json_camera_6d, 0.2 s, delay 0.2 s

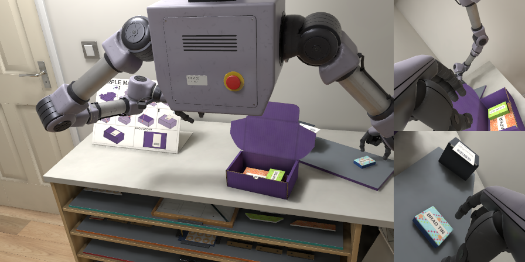R 645 76 1400, 4 85 52, -64 -38 67, 43, tips 15 6 125, 24 86 125, 5 43 74, -11 41 66, -27 37 59. L -4 -50 1319, 63 74 24, -74 48 47, 28, tips 15 -25 124, 22 -68 125, 5 -69 125, -11 -40 66, -27 -38 59. Base. Camera 829, -9 -88 -47
{"right": {"position": [0.645, 0.076, 1.400], "rotation": [-0.767, 0.358, -0.532, -0.640, -0.377, 0.670], "gripper": 0.043, "thumb": [0.015, 0.006, 0.125], "index": [0.024, 0.086, 0.125], "middle": [0.005, 0.043, 0.074], "ring": [-0.011, 0.041, 0.066], "little": [-0.027, 0.037, 0.059]}, "left": {"position": [-0.004, -0.050, 1.319], "rotation": [-0.233, 0.475, -0.849, -0.743, 0.477, 0.471], "gripper": 0.028, "thumb": [0.015, -0.025, 0.124], "index": [0.022, -0.068, 0.125], "middle": [0.005, -0.069, 0.125], "ring": [-0.011, -0.040, 0.066], "little": [-0.027, -0.038, 0.059]}, "base": [0.000, 0.000, 0.000]}

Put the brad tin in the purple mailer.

{"right": {"position": [0.617, 0.087, 1.395], "rotation": [-0.908, 0.263, -0.326, -0.414, -0.455, 0.788], "gripper": 0.042, "thumb": [0.015, 0.007, 0.125], "index": [0.024, 0.086, 0.126], "middle": [0.005, 0.043, 0.073], "ring": [-0.011, 0.041, 0.066], "little": [-0.027, 0.037, 0.059]}, "left": {"position": [-0.004, -0.049, 1.319], "rotation": [-0.232, 0.476, -0.848, -0.743, 0.476, 0.470], "gripper": 0.028, "thumb": [0.015, -0.025, 0.124], "index": [0.022, -0.068, 0.125], "middle": [0.005, -0.068, 0.124], "ring": [-0.011, -0.040, 0.066], "little": [-0.027, -0.038, 0.059]}, "base": [0.000, 0.000, 0.000]}
